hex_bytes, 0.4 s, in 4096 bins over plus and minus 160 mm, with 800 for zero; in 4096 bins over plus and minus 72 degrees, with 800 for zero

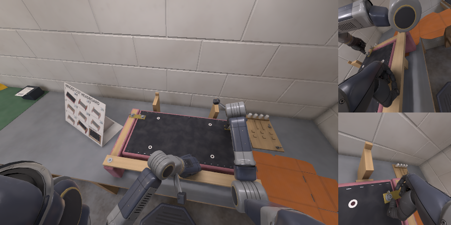R 344 582 426, -1 100 -1, 77 1 63, 17, tips 17 24 107, 17 70 108, 6 43 74, -10 40 66, -21 39 59. L 94 609 171, 4 100 1, -94 4 -35, 0, tips 18 -40 103, 20 -54 104, 6 -44 72, -10 -41 65, -21 -40 58. Base. Camera 768, 0 74 67, 100 0 0

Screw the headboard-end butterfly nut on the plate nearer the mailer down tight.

80E81B7E97FF7F72EDD1C800800800800800800800800800800800800800800800800800800800800800FFF800800800800800800800800800800800800800800800800800800
